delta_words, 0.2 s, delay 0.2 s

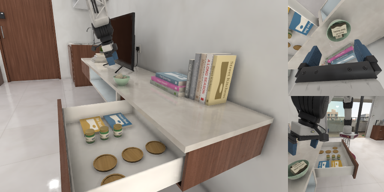R -184 131 1028, 29 94 18, 3 -20 98, 94. Camera 465, 2 33 94, 100 -5 0

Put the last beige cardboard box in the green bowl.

R left 22 up 26 near 20 tipaway 6 ccw 1 tipright 1
